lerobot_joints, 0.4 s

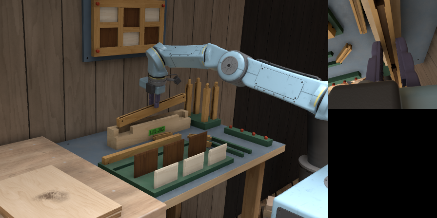R joints 2 75 18 24 -52 89 -110, 817 -2 120, 16 -12 -98, 99 3 15, 17. Torso joints 587. Base. Camera -202 987 511, 67 -68 -28, -70 -71 5
{"j1.pos": 1.7, "j2.pos": 74.8, "j3.pos": 18.2, "j4.pos": 23.7, "j5.pos": -51.6, "j6.pos": 88.7, "j7.pos": -110.2, "grip.pos": 24, "t1.pos": 586.9, "forward.pos": 0.0, "left.pos": 0.0, "turn_left.pos": 0.0}

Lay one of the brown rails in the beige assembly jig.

{"j1.pos": 1.4, "j2.pos": 75.6, "j3.pos": 18.2, "j4.pos": 23.9, "j5.pos": -51.4, "j6.pos": 87.6, "j7.pos": -108.8, "grip.pos": 0, "t1.pos": 586.9, "forward.pos": 0.0, "left.pos": 0.2, "turn_left.pos": 0.0}
